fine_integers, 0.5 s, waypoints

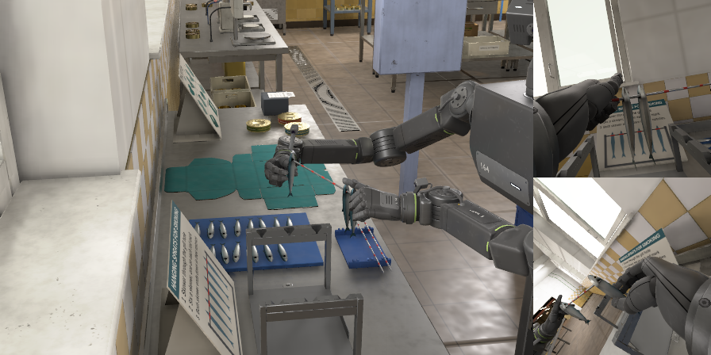R 542 -249 266, -19 98 2, 98 19 0, 13, tips 11 26 104, 20 52 105, 5 52 105, -9 36 47, -18 35 43. L 507 13 284, 59 -60 -54, -74 -12 -67, 0, tips 46 -84 65, 19 -39 47, 4 -37 44, -10 -35 39, -24 -38 44. Base. Camera 1009 1180 890, -25 -89 -39, -96 28 -2
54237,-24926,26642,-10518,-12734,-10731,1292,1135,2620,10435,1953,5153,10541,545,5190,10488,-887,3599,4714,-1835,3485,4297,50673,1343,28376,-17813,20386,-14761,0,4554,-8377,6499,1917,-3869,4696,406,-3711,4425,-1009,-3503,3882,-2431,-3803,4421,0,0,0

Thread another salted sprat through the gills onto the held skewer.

52666,-17999,26832,-10636,-12525,-10408,59,1245,3822,10059,1932,4496,10301,481,4756,10285,-905,3624,4706,-1802,3486,4293,50664,1358,28393,-17817,20384,-14770,0,4548,-8386,6490,1928,-3977,4635,406,-3820,4367,-1016,-3606,3841,-2438,-3834,4392,0,10,0
